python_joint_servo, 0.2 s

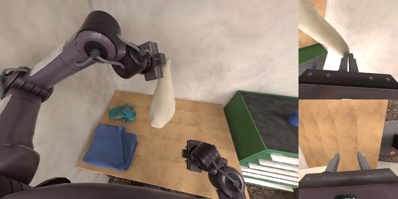R joints -29 12 -12 139 -30 -91 -44, 323 -146 1015, 30 0 -95, -95 0 -30, 50. L joints 84 37 -57 123 -79 -40 77, 541 22 1359, 81 -36 -46, 57 31 76, 4. Torso joints 897. Base. Head 9 49. Camera 132 12 1605, 65 10 -75, 15 -99 0
right.servo_j([-0.508, 0.209, -0.208, 2.421, -0.517, -1.591, -0.761])
right.gripper.move(0.050)
left.servo_j([1.459, 0.646, -0.992, 2.141, -1.379, -0.704, 1.348])
left.gripper.move(0.004)
torso.move(0.897)
base.move(0.000, 0.000, 0.000)
head.move(0.151, 0.850)

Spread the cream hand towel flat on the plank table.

right.servo_j([-0.509, 0.213, -0.208, 2.419, -0.517, -1.587, -0.757])
left.servo_j([1.533, 0.710, -1.080, 2.172, -1.341, -0.693, 1.273])
left.gripper.move(0.000)
torso.move(0.898)
